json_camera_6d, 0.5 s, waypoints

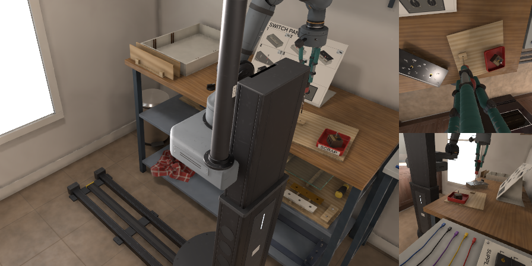R 429 -225 1434, 2 84 54, 100 3 -9, 31. Base. Camera 1745, 5 -80 -60
{"arm": {"position": [0.429, -0.225, 1.434], "rotation": [0.095, -0.543, 0.835, 0.995, 0.035, -0.090], "gripper": 0.031}, "base": [0.000, 0.000, 0.000]}

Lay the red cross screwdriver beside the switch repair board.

{"arm": {"position": [0.429, -0.210, 1.443], "rotation": [0.078, -0.536, 0.841, 0.996, 0.011, -0.086], "gripper": 0.000}, "base": [0.001, 0.000, 0.000]}
